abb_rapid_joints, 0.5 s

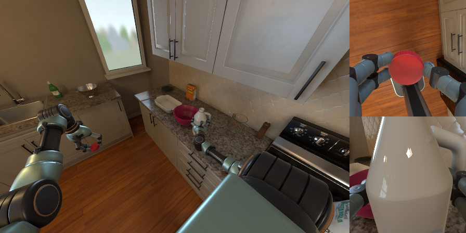R joints -7 35 85 117 47 13, 533 -630 217, 66 -75 -3, -75 -66 1, 84, tips 0 -51 145, 12 50 146, -12 50 147. L joints 69 -14 32 5 -97 89, 687 38 288, 2 -19 -98, -26 -95 18, 35, tips 0 26 145, 12 -25 146, -12 -27 147. Torso joints 930. Camera 124 -59 797, 61 -48 -63, -62 -78 0
T_ROB_R: MoveAbsJ [-6.6,34.5,85.3,116.8,46.6,12.9], vmax, fine, tool0;
T_ROB_R: g_MoveTo 83.6;
T_ROB_R: Set_thumb [0.0,-51.0,145.4];
T_ROB_R: Set_index [11.5,49.6,146.5];
T_ROB_R: Set_middle [-11.5,49.7,146.7];
T_ROB_L: MoveAbsJ [68.6,-14.5,32.0,5.3,-97.4,89.1], vmax, fine, tool0;
T_ROB_L: g_MoveTo 34.7;
T_ROB_L: Set_thumb [0.0,25.7,144.8];
T_ROB_L: Set_index [11.5,-25.2,146.2];
T_ROB_L: Set_middle [-11.5,-27.0,146.6];
Set_torso [929.7];

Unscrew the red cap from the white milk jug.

T_ROB_R: MoveAbsJ [-0.2,34.3,71.6,116.6,56.8,17.1], vmax, fine, tool0;
T_ROB_R: g_MoveTo 69.0;
T_ROB_R: Set_thumb [0.0,-13.0,138.8];
T_ROB_R: Set_index [11.5,18.5,142.7];
T_ROB_R: Set_middle [-11.5,18.6,142.8];
T_ROB_L: MoveAbsJ [68.5,-14.8,32.3,5.0,-97.6,87.5], vmax, fine, tool0;
T_ROB_L: g_MoveTo 19.8;
T_ROB_L: Set_thumb [0.0,-6.4,130.8];
T_ROB_L: Set_index [11.5,-0.1,137.2];
T_ROB_L: Set_middle [-11.5,2.9,134.6];
